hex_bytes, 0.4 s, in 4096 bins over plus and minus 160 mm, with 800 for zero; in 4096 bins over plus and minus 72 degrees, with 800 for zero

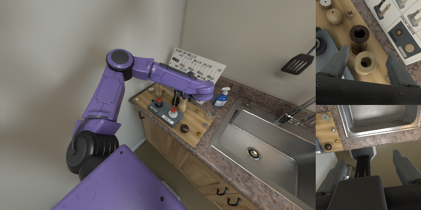R 480 117 170, 0 100 0, 76 0 -66, 94. L 167 437 476, -9 72 69, 99 0 13, 74. Base. Head 41 49. Camera 603, 0 75 66, 100 0 0

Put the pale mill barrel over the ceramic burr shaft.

80080080080080080000071E7FC8F4800800800355800800800800800
